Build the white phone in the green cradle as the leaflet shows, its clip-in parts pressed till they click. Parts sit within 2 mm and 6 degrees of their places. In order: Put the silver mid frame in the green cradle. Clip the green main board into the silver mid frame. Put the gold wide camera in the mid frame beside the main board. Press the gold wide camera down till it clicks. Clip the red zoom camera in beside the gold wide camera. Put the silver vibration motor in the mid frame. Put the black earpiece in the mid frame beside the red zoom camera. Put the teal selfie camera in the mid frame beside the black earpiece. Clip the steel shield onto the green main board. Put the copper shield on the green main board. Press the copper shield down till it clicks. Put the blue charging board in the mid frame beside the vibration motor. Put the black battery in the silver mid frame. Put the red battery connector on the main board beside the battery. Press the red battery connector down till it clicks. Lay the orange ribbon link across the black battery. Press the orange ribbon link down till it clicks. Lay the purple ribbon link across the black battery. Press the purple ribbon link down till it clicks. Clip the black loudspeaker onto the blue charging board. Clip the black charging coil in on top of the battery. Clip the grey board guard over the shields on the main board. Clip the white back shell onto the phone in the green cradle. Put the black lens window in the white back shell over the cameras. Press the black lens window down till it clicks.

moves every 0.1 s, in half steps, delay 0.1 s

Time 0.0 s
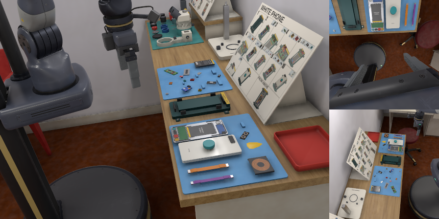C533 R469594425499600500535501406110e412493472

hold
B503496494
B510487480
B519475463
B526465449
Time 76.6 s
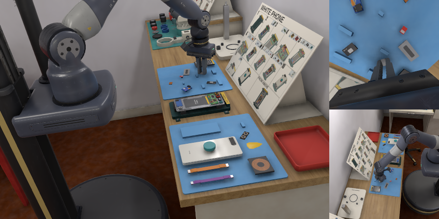C533 R525654541500600500417500556012e479531510

hold
hold
R499500498500500500510
R499500498500500500507
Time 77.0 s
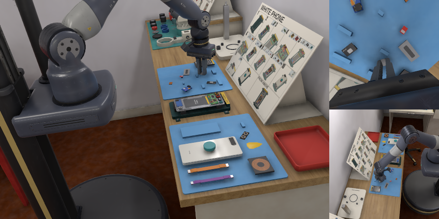C533 R525655541500600500417500556013e479531510

hold
hold
R498494497
R498484497
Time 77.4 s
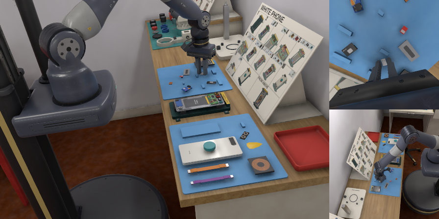C533 R525655541500600499417500556019e479531510

R499480498502492499500
R499486498502480499500
R499490498500460500515
R499492498500432500500
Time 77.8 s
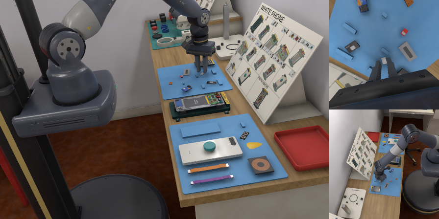C533 R525652541500600500412500547019e478529510

R501494497499414498500
R501494497499410498500
R499494498500410500500
R501494497500406500500
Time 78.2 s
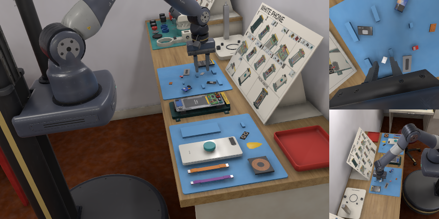C533 R525651541500600500400500495034e478528509

R501496497500410500500
R501496497500408500500
R501498497500408500500
R501498497499410498500
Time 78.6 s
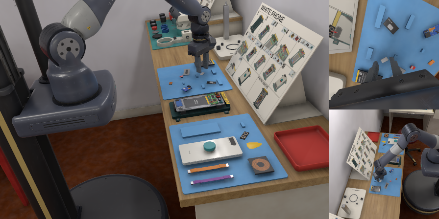C533 R525650541500600500433500426034e478528509

R499498496499410498500
R499498496500410500500
R501500497500410500500
R501500497500410500500
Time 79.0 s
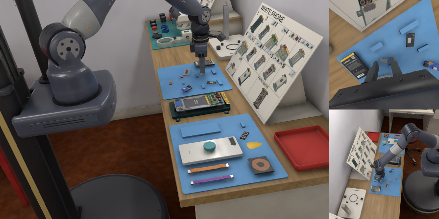C533 R526650540500600500487500401034e478528509

R501498497500410500500
R501498497500408500500
R501498497499408498500
R499498498499410498500
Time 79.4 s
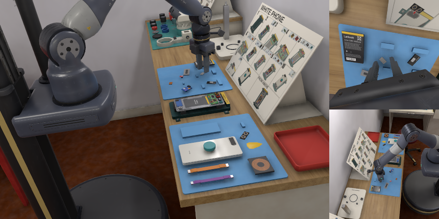C533 R526650540499600500560500420034e478528509

R499498498500408500500
R499500498500408500500
R501500497502410499500
R499498498502408499500
